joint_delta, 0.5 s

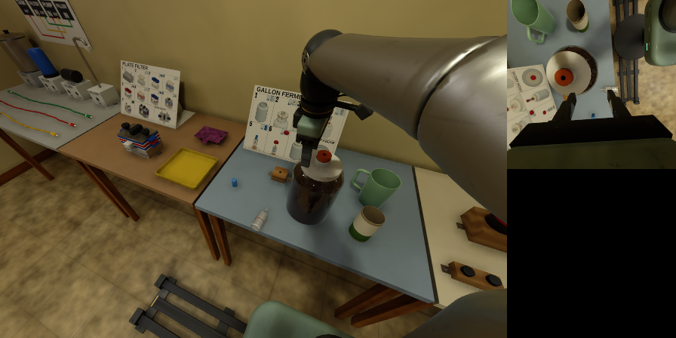R joints -43 2 -12 98 -5 79 126, 407 195 318, 7 -7 -100, -99 8 -7, 59. Torso joints 396. Base. Camera 7 181 649, 64 27 -72, 39 -92 0

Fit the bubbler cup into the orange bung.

R409454605626388425437499
